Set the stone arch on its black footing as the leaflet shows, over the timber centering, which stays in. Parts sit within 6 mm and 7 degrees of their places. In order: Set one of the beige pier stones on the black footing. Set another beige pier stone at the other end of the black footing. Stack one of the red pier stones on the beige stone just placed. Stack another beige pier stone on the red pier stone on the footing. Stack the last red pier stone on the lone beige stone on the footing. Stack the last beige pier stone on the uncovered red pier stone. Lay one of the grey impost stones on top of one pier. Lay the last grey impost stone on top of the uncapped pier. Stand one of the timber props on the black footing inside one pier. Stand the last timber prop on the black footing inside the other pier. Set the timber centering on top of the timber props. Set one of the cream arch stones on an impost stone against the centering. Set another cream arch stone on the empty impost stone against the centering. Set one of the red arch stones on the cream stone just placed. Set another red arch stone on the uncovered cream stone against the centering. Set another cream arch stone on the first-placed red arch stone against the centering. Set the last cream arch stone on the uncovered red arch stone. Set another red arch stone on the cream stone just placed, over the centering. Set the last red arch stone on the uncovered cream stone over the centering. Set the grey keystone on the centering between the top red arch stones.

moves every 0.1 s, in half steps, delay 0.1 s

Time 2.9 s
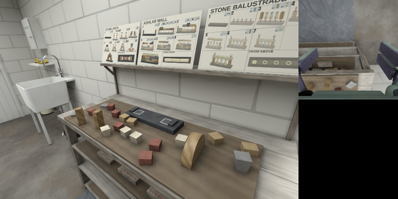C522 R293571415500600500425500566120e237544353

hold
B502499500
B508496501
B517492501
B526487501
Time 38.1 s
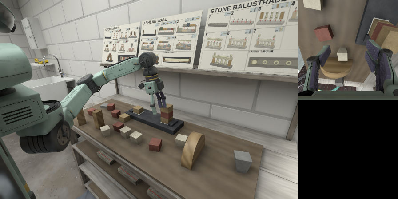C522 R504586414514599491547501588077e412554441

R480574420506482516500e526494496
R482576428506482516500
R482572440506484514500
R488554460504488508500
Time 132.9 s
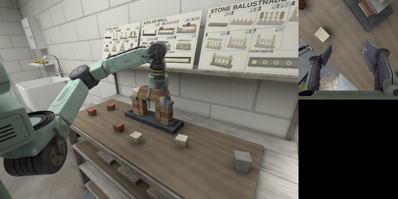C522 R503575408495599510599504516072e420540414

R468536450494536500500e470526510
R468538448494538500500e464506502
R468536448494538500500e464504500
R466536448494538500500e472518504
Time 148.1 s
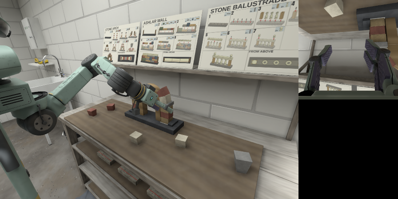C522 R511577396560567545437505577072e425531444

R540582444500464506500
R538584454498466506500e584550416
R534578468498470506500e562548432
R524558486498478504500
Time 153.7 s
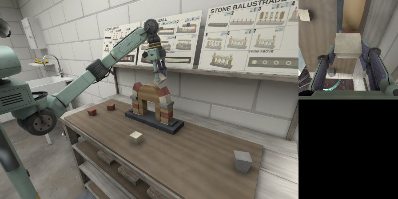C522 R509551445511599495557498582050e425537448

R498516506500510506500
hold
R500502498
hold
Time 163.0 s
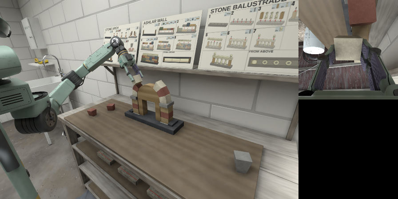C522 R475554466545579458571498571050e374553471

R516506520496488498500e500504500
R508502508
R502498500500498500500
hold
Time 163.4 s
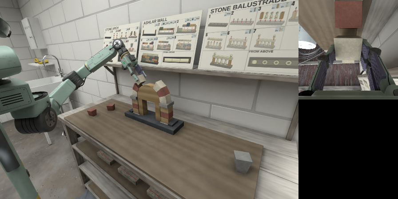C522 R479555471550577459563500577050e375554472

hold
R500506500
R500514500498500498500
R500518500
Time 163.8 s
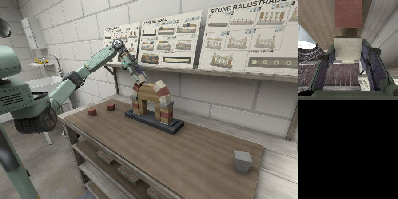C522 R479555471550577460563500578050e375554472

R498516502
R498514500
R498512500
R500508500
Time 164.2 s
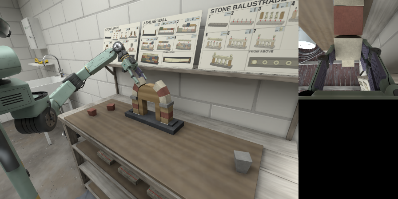C522 R479559471550576459563500578050e373557472

R500504500500502500513
hold
R500500502500500500500
hold
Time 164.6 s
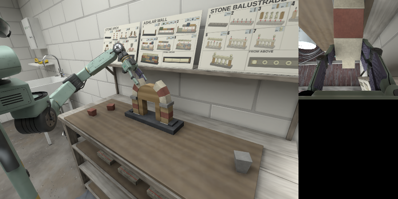C522 R479561471550576458564500577056e373558473

hold
R494492504
R488482508500500500509
R474472518502504500500e492480496
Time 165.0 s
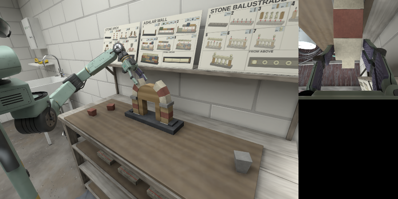C522 R479560471550576459564500577063e373558473

R460470526506508502500e490474494
R442492536512516506500e486486496
R430522540518526508500e480500498
R424542540520530508500e472508500
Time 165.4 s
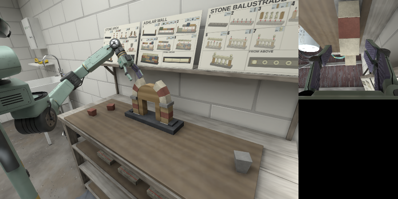C522 R470556477546579459569498573072e371554472

R424548540522530510500e466498496
R426548538522530510500e460484492
R426552538522532510500e456474488
R430554536520530510500e458480488
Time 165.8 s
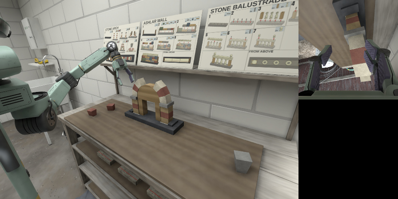C522 R454565486532588464584492554072e363554471

R428556536522530510500e456480486
R428556536522530508500e454488486
R430554536522530508500e458504490
R434558534522530510500e460502488
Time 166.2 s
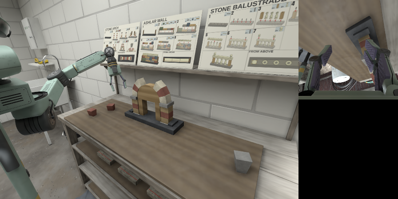C522 R438578494519594473594491532072e353550468

R434562534522532510500e458492484
R436562532520530510500e458500484
R438566532522530508500e458514488
R448568528520528508500e460524490
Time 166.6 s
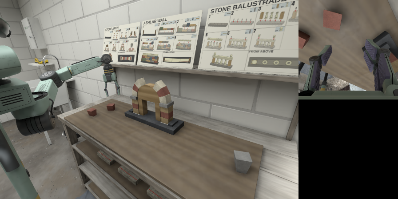C522 R423591501507599485600494508072e343551465

R460562522518526508500e468524492
R476548512514518506500e478518494
R490530504508510504500e488510496
R496516502504506502500e494504498
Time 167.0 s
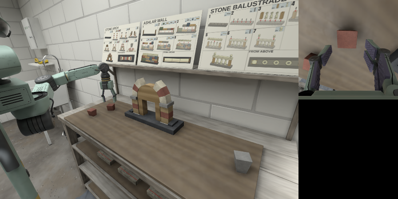C522 R414604506500600498599499488072e336556463

hold
hold
hold
R502512500
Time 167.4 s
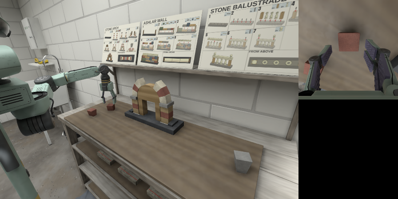C522 R414606507499600500599500486072e336556463

R502526500500498500492
R502536498
R500538498502500498486
R500530500
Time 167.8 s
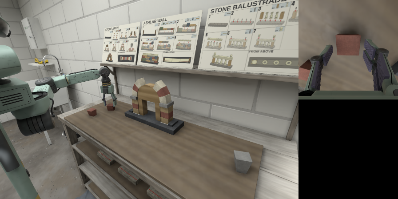C522 R414612506500600500599500487065e335559464

R500520502
hold
hold
R500500498500500500485
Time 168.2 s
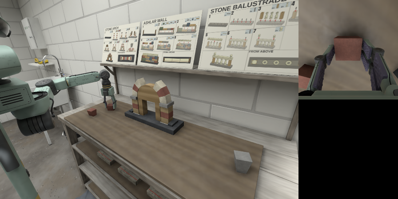C522 R414616507500600500599500486058e334562464

Re500490498
R500500500
hold
hold
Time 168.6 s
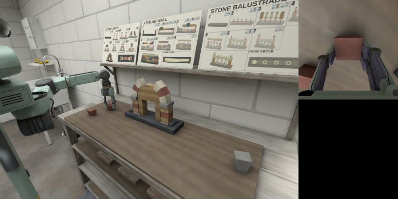C522 R414616506500600500599500486050e334561464

hold
R500498500
R500490500
R500478500
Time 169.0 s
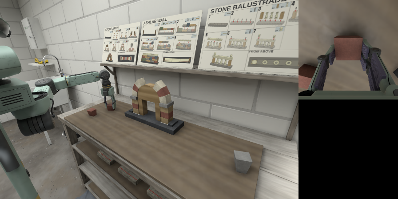C522 R414616506500600500599500486050e334561464

R506458496498496500500
R516440490496490500500
R534426482496484498500e526462504
R550422472494478496500e538460508
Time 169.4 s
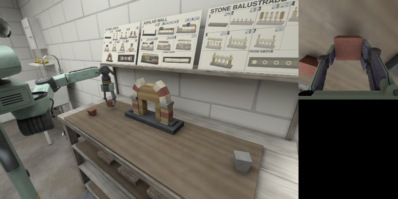C522 R417606505501600498600499492050e336557464

R560418466492474496500e546458508
R562420464490474496500e548458506
R564420462490474496500e550458504
R566422462492476496500e550458502
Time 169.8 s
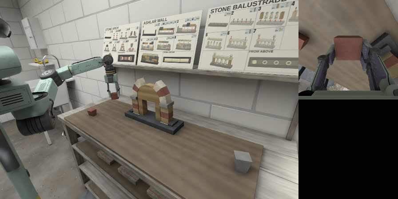C522 R430588497504600493599496511050e345548465

R566424462492476498500e554460500
R564426464492474496500e552462498
R566428464492474496500e554464496
R566428462492476496500e556462494
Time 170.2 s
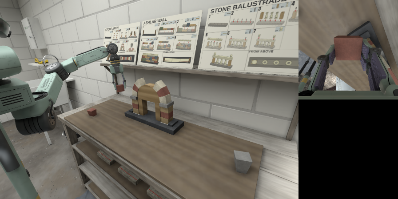C522 R444571489509599488595496531050e357539465

R568430460492476496500e556462490
R570428460490474496500
R570432460492474496500e566486496
R572436460492476496500
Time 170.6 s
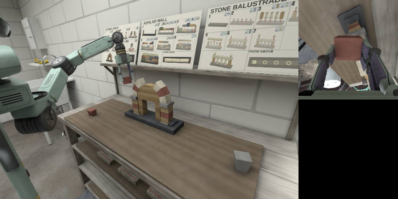C522 R459555480514598483587496549050e370531463

R576438456492476496500
R578444454492474496500e572488486
R584458452492474496500
R584482454492474496500
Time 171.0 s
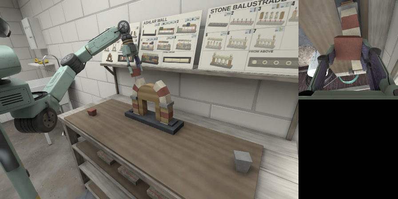C522 R476543470520596480576498565050e386528460

R562518466494478496500
R538544478494482496500e504538520
R516544492494488496500e490542524
R504530498496492496500
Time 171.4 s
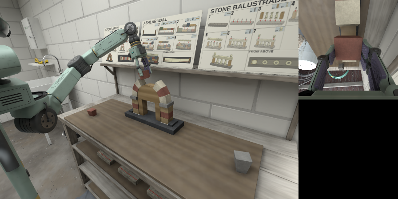C522 R488548463525594479565500576050e395531460

R500514500
hold
hold
R498498500
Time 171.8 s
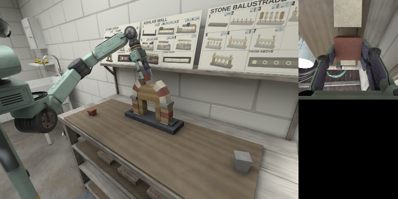C522 R489551463527594478563500578050e393535463

hold
hold
R498506500
R496512502
R494514504500500502500
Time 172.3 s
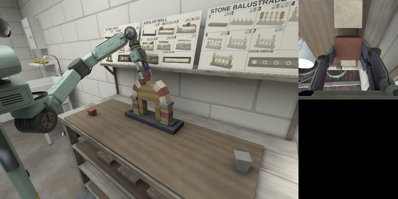C522 R488552463527594479563500578050e393535463

R494514504
R494512504
R496510504
R498506502
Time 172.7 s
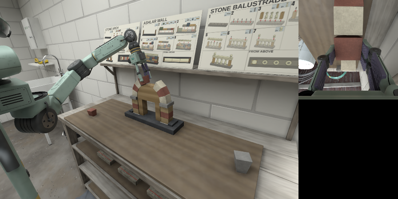C522 R487555464526594479563500578050e391537464

R498504500500502500513
hold
hold
hold
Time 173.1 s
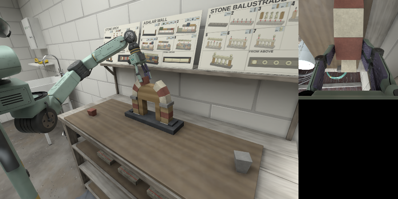C522 R487556464526594478564500577061e391538465

hold
R498492502
R494480506500500500509
R486464510500502500500
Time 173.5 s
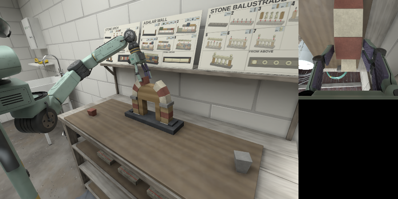C522 R486554465526594478564500577063e391537464

R472454514500506500500e494478490
R444470522500518500500e470490500
R416494528498530500500e452512514
R404514532496534500500e440526520
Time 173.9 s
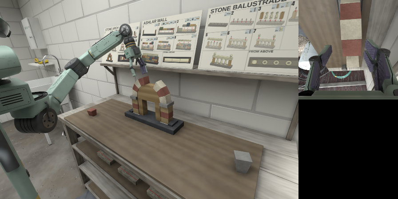C522 R477547468524594476571500570072e388534463

R402524530496536500500e434534518
R402534528498538500500e436534516
R406538528498536500500e436520508
R406544530496536502500e436520504
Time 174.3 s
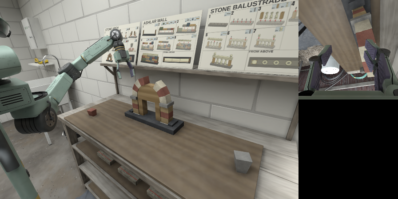C522 R456553475517593469587500548072e374541468

R408548528498536502500e438518500
R410552526498538500500e434512494
R412554526496536500500e438502488
R414554526498536502500e444498486
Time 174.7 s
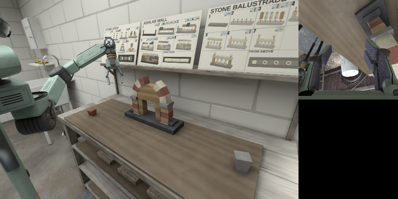C522 R436564481508593463597501523072e359545468

R416556526498536502500e450498486
R416562524498536500500e448500484
R418564524498536500500e454506486
R420564524498536500500e460510488
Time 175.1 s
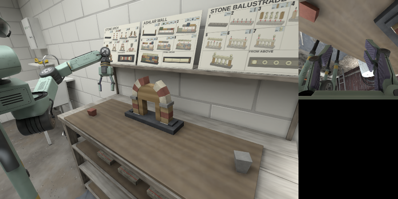C522 R417577487497592461600501495072e347545464

R422566524498536500500e462510488
R424568524498536500500e464502484
R428568522498536500500e470492482
R432566520500534500500e474492484
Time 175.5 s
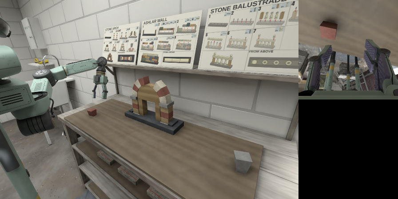C522 R400592492487591461595500468072e338547462

R440560520500530500500e476512492
R458544514500522500500e482520498
R476528508500512500500e490510498
R488512504500506502500e496502498
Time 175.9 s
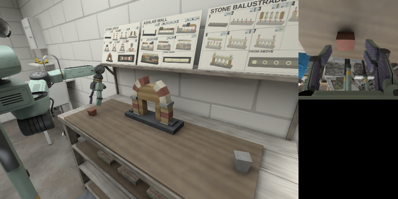C522 R389604496480591463587500450072e333548460

hold
hold
hold
R498508496
R496520492
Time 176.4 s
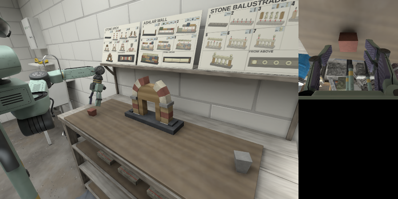C522 R388604496478591464586500449072e333549460

R492534488
R490542484500498500492
R492540484e480516492
R492532488500500498487e486508494
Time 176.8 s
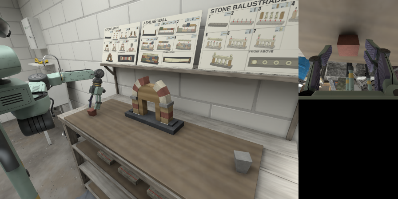C522 R386611494478591464586500449071e330552459

R496522492
R496514494500500500500
R498506498
hold
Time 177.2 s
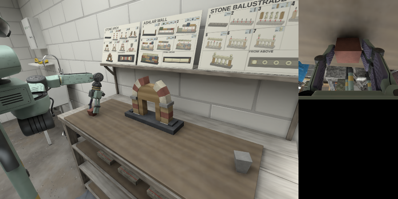C522 R385616492479591464586500449058e327554458

hold
R500500500500500500485
hold
hold
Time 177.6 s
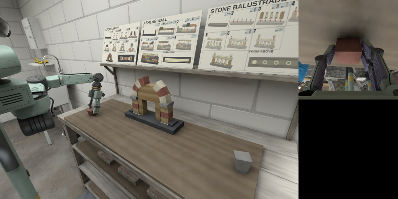C522 R385617492479591464586500449054e327554458

hold
hold
hold
R500494500500500500504
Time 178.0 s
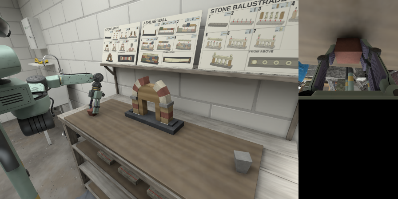C522 R385617492479591464586500449050e327554458

R500484500
R506466494502496500500
R514448486502492500500e504468492
R530436472504486502500
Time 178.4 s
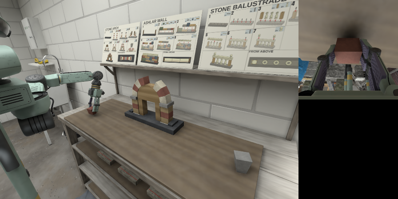C522 R386612491480591464587500451050e327552457

R552432456506476502500
R564434446506472502500e514454490
R570436440506472502500e518448488
R570438440506472500500e520454490
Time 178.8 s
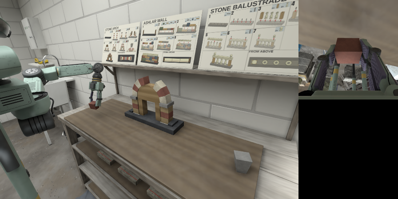C522 R397597481485593466594504467050e329543455

R572440440506470500500e518478500
R574440440506468500500e522496512
R574442442506470502500e530496516
R578442442506470502500e540496520
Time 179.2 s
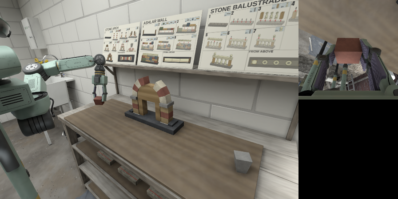C522 R413584467492595469599506490050e333537455

R578444444506472500500e546498522
R578444446506472500500e552494520
R578444448508470500500e564496524
R582446448508470502500e574500526
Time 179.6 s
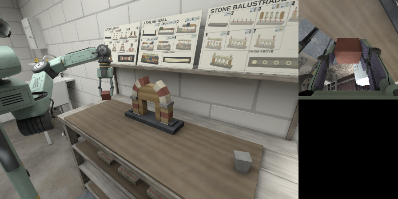C522 R431571455497596473599507513050e344535459

R584448452506472502500e582494522
R590448456506470500500e590484512
R590450462508470500500e592484506
R594452468508470500500e596478496
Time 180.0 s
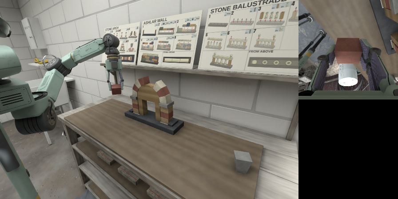C522 R447561445500597478594507532050e362533463

R600456476508470500500e602480490
R602464488508472500500e602482484
R606470502508470500500e608490480
R604480520508470500500e600494476
